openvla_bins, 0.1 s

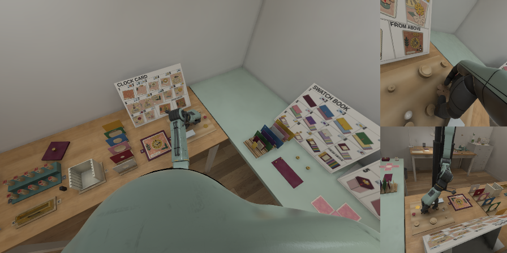R 8 -20 999, 2 53 85, 67 -64 38, 19, tips 22 30 129, 23 83 131, 8 53 89, -13 48 80. Base. Camera 832, 0 -56 -83

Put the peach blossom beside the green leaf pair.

128 128 128 128 128 128 44 128 125 128 128 128 128 128 128 127 128 128 127 128 128 128
